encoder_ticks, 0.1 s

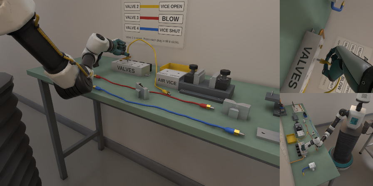R joints 27 20 74 -38 -46 -17, 594 -529 951, 12 -92 -37, 99 12 2, 2, tips 17 34 106, 20 57 108, 6 46 62, -10 43 55, -22 42 50. Torso joints 347. Base. Camera -417 -397 1181, 90 -17 -41, -18 -98 0
2351,2272,2887,1613,1527,1860,2,17,34,106,20,57,108,6,46,62,-10,43,55,-22,42,50,347,0,0,2048

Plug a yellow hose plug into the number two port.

2355,2271,2881,1610,1530,1862,0,18,42,102,21,49,104,6,46,62,-11,43,56,-22,42,50,347,0,0,2048
